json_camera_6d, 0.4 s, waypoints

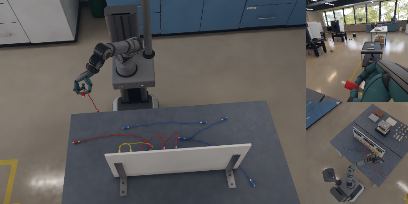R -318 -32 1287, 8 99 13, -100 8 0, 3, tips 14 27 90, 15 47 91, 5 37 53. Base. Camera 1574, -3 -54 -84
{"arm": {"position": [-0.318, -0.032, 1.287], "rotation": [0.008, 0.133, -0.991, -0.996, 0.084, 0.003], "gripper": 0.003, "thumb": [0.014, 0.027, 0.090], "index": [0.015, 0.047, 0.091], "middle": [0.005, 0.037, 0.053]}, "base": [0.000, 0.000, 0.000]}

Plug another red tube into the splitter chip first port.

{"arm": {"position": [-0.288, -0.104, 1.307], "rotation": [0.196, 0.369, -0.909, -0.966, 0.234, -0.114], "gripper": 0.000, "thumb": [0.016, 0.041, 0.083], "index": [0.018, 0.034, 0.083], "middle": [0.005, 0.037, 0.053]}, "base": [0.000, 0.000, 0.000]}
